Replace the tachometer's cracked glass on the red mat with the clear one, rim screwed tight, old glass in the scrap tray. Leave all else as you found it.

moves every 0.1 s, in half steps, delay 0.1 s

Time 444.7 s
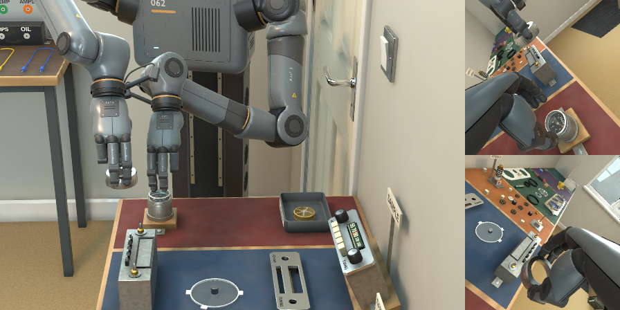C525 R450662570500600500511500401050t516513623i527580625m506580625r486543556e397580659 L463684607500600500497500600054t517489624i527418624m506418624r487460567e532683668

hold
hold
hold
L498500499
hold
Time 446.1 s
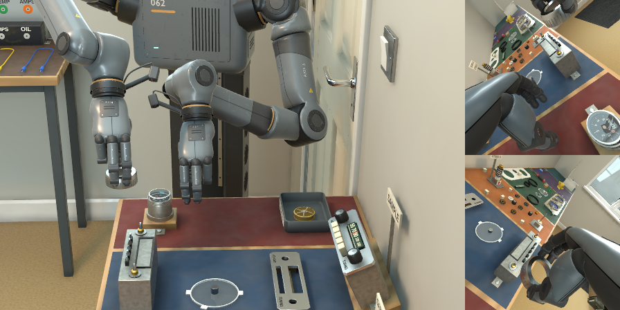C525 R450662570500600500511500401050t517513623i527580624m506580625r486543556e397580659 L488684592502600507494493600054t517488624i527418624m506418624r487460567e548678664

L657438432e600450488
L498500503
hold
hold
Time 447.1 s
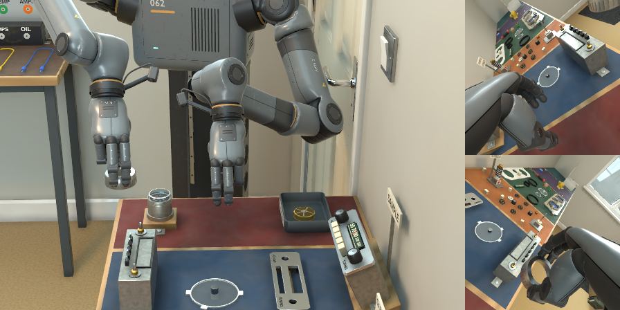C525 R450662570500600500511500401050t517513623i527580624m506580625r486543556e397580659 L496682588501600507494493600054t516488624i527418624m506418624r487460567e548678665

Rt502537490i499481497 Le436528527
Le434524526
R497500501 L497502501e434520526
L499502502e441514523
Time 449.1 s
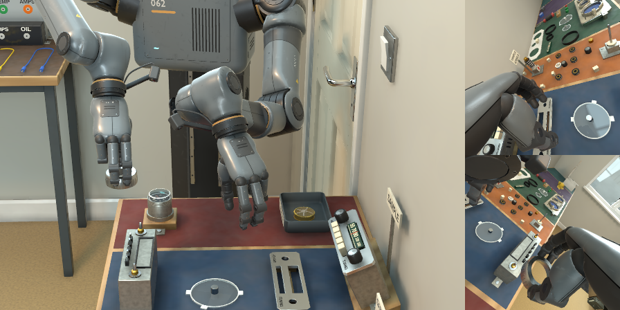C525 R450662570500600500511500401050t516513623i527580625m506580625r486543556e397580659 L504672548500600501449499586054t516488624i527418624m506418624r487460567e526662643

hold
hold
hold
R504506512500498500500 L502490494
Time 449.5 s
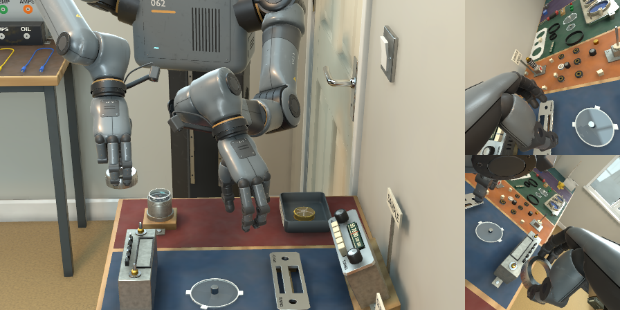C525 R450662570500600500511500401050t517513623i527580625m506580625r486543556e397580659 L504672547500600500448500585054t516488624i527418624m506418624r487460567e525662643

R508514527500496500500 L506476487500502500500
R518522548500492500500 L513456477500506500500
R526530566500488500500 L518442469500508500500
R528536577500486500500 L520432463499508502500
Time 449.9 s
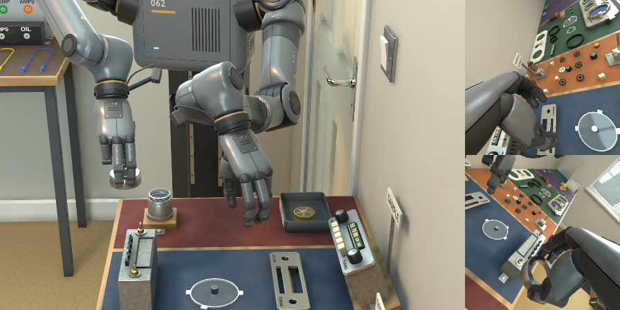C525 R453666578500600500516500401050t517513623i527580625m506580625r486543556e396577661 L506665543500600501451500587054t516488624i527418624m506418624r487460567e526656638

R527540581500486500500e514472512 L520430460499508502500
R529540582501486498500e522470510 L521428458498508499500
R529540582503486499500e525476505 L521430461498508499500
R527540574502488501500e524486500 L520432463500508500500
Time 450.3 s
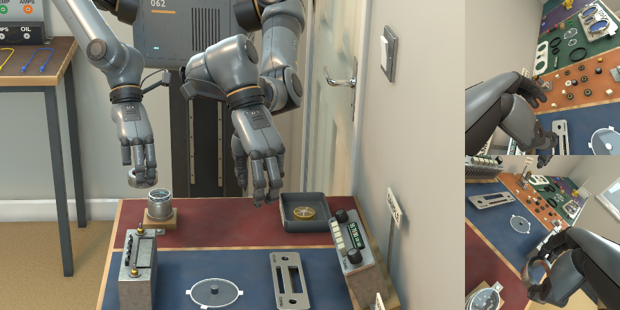C525 R458675595500600499526499403050t517513623i527580625m506580625r486543556e400571663 L511650534500600500456500590054t516488624i527418624m506418624r487460567e525642631

R522542563502490501500e521496495 L518436466500506500500
R515542542e513510487 L513452473497504501500
R507540522502496501500e508520484 L508470481497504501500
R502532508e504518486 L504486491
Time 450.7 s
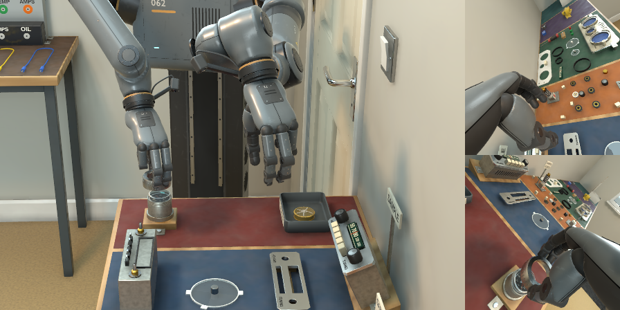C525 R462684607500600500532500405050t517513623i527580625m506580625r486543556e404572661 L514638527500600500460500592054t516488624i527418624m506418624r487460567e524630628

R502522504e501514491
Re501508496
hold
hold
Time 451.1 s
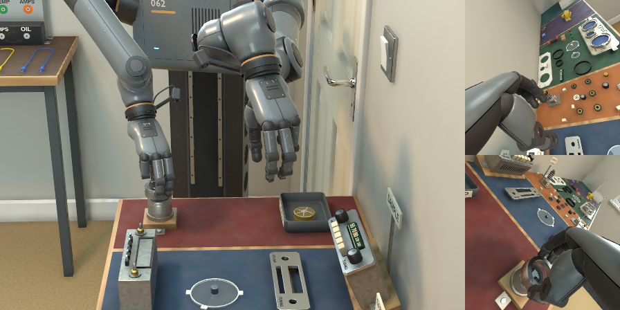C525 R463688607499600500533500405050t517513623i527580625m506580625r486543556e404574660 L515637526500600500460500592054t516488624i527418624m506418624r487460567e524630628

hold
R500508500
R499514502499502497500
R499512502
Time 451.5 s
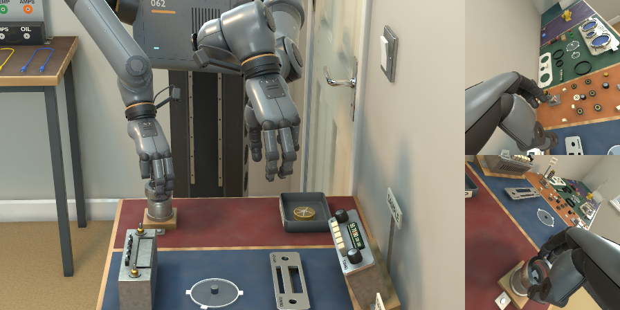C525 R463689607500600500533500405050t517513623i527580625m506580625r486543556e403576659 L515637527500600500460500592054t516488624i527418624m506418624r487460567e524630628

R499506502500500500500
R500506500
R500506500
R500508500
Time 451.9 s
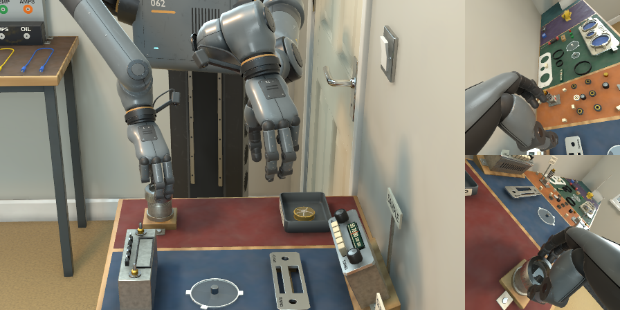C525 R462690607500600500532500405050t517513623i527580625m506580625r486543556e403577659 L515637527500600500460500592054t516488624i527418624m506418624r487460567e524630628

R500508500
hold
R499504502
hold
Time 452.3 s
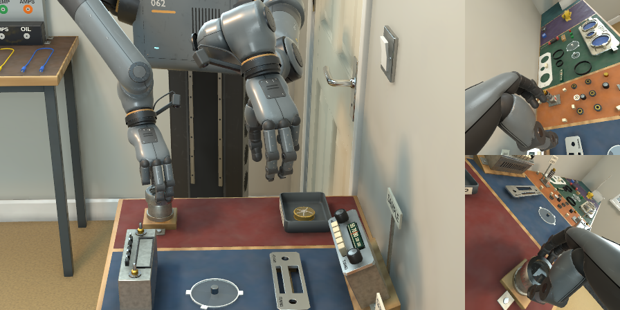C525 R463691607500600499532499405050t517513623i527580625m506580625r486543556e403578658 L515637527500600500460500592054t516488624i527418624m506418624r487460567e524630628

hold
R500504500502516501500 L500500500
R500504500502538501500e514508490
R500504500503568499500
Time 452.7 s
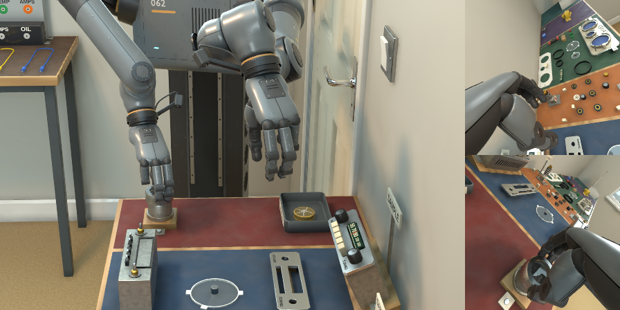C525 R463691607500600499520499402050t517513623i527580625m506580625r486543556e404579657 L515637527500600500460500592054t516488624i527418624m506418624r487460567e525630628

R500504500503594499500e551518479
R502504501502606501500
R502504501502608501500
R502504501503610499500
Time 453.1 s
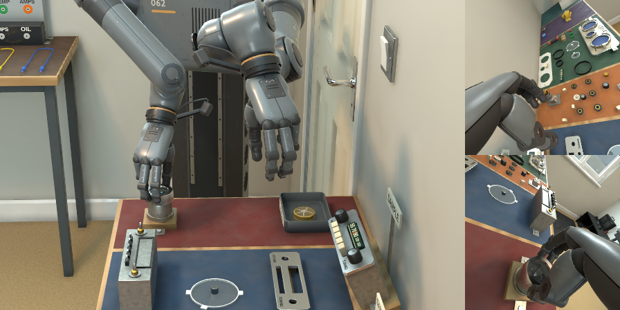C525 R463691607500600499448499415050t517513623i527580625m506580625r486543556e415584653 L515637527500600500460500592054t516488624i527418624m506418624r487460567e525630628

R500504500503610499500
R500504500503608499500
R502504501504608498500
R502504501502610497500
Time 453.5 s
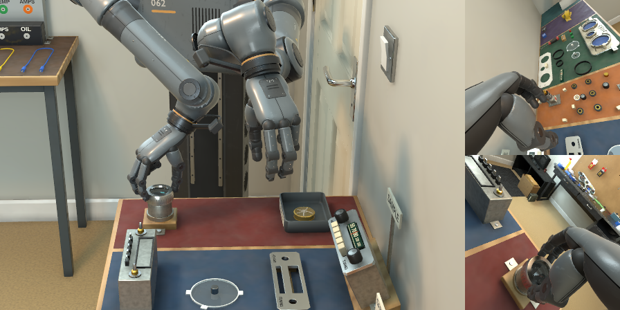C525 R463691607499600499402499479050t517513623i527580625m506580625r486543556e425595649 L515637527500600500460500592054t516488624i527418624m506418624r487460567e525630628

R501504503501608498500
R501504503501608498500
R501504503502610497500e502558494
R501504503501610496500
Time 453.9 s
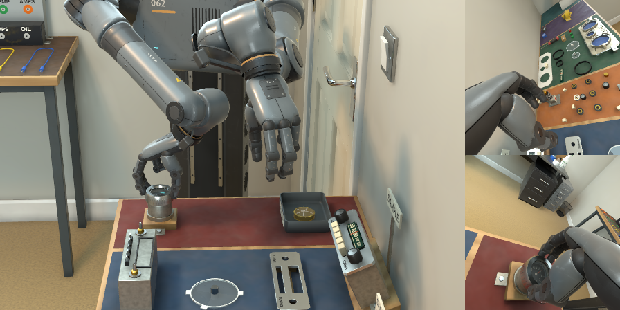C525 R463691607499600500418499557050t517513623i527580625m506580625r486543556e428608647 L515637527500600500460500592054t516488624i527418624m506418624r487460567e525630628

R501504503499608497500
R501504503499610497500
R499504502499610497500
R499504502499608497500
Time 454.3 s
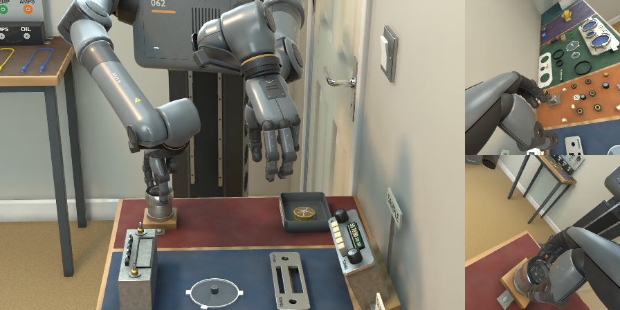C525 R463691607499600500484500599050t517513623i527580625m506580624r486543556e420617646 L515637527500600500460500592054t516488624i527418624m506418624r487460567e525630628

R499502502499610497500e415502508
R499502502499612497500
R499502502499606497500
R500502500499584497500
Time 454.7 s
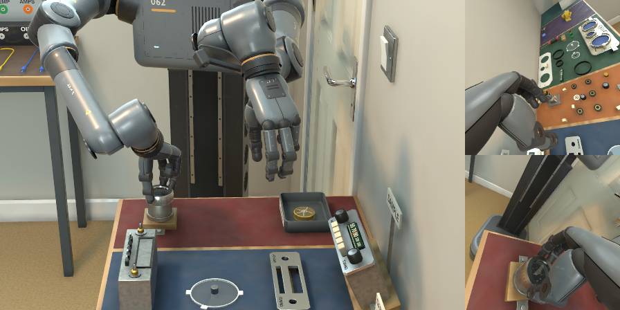C525 R463691608500600500560500580050t517513623i527580625m506580625r486543556e401616649 L515637527500600500460500592054t516488624i527418624m506418624r487460567e525630628

R500500500498558499500
R500500500498530499500
R500500500500510500500
hold
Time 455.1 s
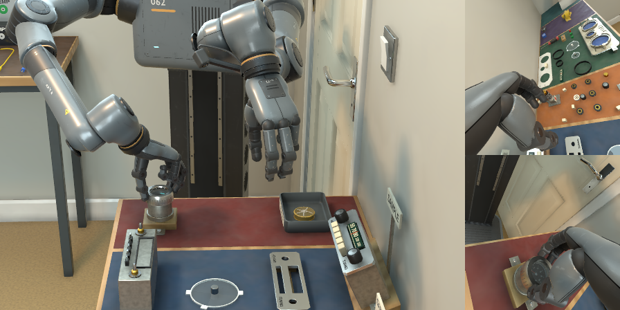C525 R463691608501600500579500561050t517513623i527580625m506580625r486543556e394616652 L515637527500600500460500592054t516488624i527418624m506418624r487460567e525630628

hold
R500508500t501520497i500490499m500491498
R500514500497498501500t499500500i500499500m500499500
R500514500499496502500t500499500i500501500m500501500
R498512499499494502500t500499500i500502500m500502500
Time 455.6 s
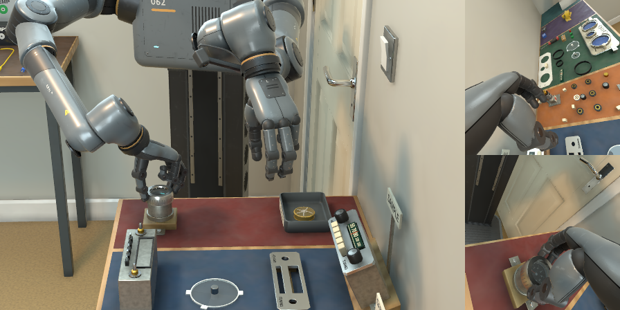C525 R463692608501600499579500562053t516511623i527581625m506581625r486543556e394616652 L515637527500600500460500592054t516488624i527418624m506418624r487460567e525630628

R498506499500482500500t501499500i500502500m500502500
R500502500500464500500t500498500i500503500m500502500
R502500501499434502500t500492500i501508500m500508500r500498504
R502500501499408502500t500494500i501508500m500508500r500497506
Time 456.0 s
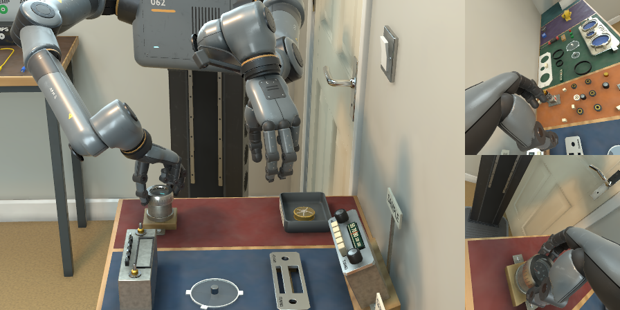C525 R462693608501600499564500577058t517509623i527584625m506584625r486543556e402618649 L515637527500600500460500592054t516488624i527418624m506418624r487460567e525630628

R503500499499396502500t500497500i500504500m500505500r500497507
R503500499499394502500t500501500i500498500m500499500r500499506
R502500501499394502500r500500504
R502498501499394502500
